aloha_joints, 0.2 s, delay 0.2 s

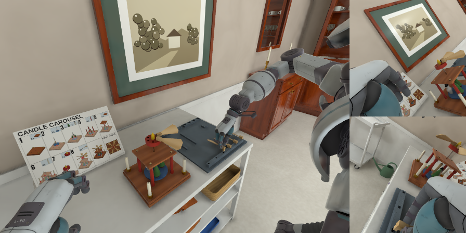R joints 125 59 -124 131 78 -26 -3, 505 -103 76, 1 7 -100, 27 96 7, 0, tips 21 44 153, 24 70 155, 9 55 80. L joints 28 50 43 99 104 -89 -46, 560 600 295, 37 -35 -86, -61 60 -51, 62, tips 22 -17 153, 30 -99 154, 6 -99 154. Torso joints 449. Camera 224 640 664, 56 -68 -47, -77 -63 -2
[0.497, 0.876, 0.748, 1.723, 1.811, -1.548, -0.803, 0.52, 0.022, -0.017, 0.153, 0.030, -0.099, 0.154, 0.006, -0.099, 0.154, 2.186, 1.037, -2.172, 2.278, 1.370, -0.456, -0.059, 0.00, 0.021, 0.044, 0.153, 0.024, 0.070, 0.155, 0.009, 0.055, 0.080, 0.449]

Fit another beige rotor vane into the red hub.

[0.498, 0.877, 0.747, 1.722, 1.811, -1.547, -0.803, 0.52, 0.022, -0.017, 0.153, 0.030, -0.100, 0.155, 0.006, -0.099, 0.155, 2.321, 1.024, -2.114, 2.317, 1.481, -0.541, 0.014, 0.00, 0.022, 0.058, 0.149, 0.026, 0.056, 0.150, 0.009, 0.055, 0.079, 0.448]
